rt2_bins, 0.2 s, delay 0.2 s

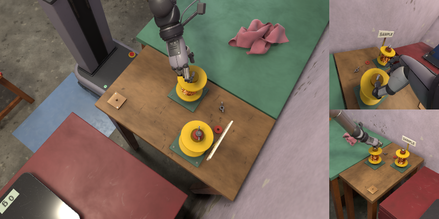R 622 -158 155, 46 22 -86, 45 -89 1, 31, tips 13 10 92, 13 69 93, 5 36 62, -8 34 55. Base. Camera 727 -484 703, -19 31 -93, 84 54 1

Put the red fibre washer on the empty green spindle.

0 128 128 130 117 139 150 177 128 132 127 129 124 127 128 128 127 128 128 127 128 128 128
